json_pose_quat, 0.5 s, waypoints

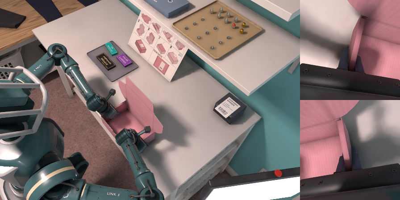R 461 -160 825, 49 0 -87, 1 -100 0, 9. L 455 70 826, 50 2 -87, 4 -100 0, 10. Base. Camera 138 -610 1965, 36 45 -81, 79 -62 0
{"right": {"position": [0.461, -0.160, 0.825], "rotation": [0.000, -0.967, -0.006, -0.255], "gripper": 0.009}, "left": {"position": [0.455, 0.070, 0.826], "rotation": [0.006, -0.966, -0.018, -0.257], "gripper": 0.010}, "base": [0.000, 0.000, 0.000]}

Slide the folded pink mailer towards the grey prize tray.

{"right": {"position": [0.535, -0.083, 0.825], "rotation": [-0.003, -0.967, -0.006, -0.255], "gripper": 0.005}, "left": {"position": [0.530, 0.149, 0.826], "rotation": [0.010, -0.966, -0.027, -0.258], "gripper": 0.006}}
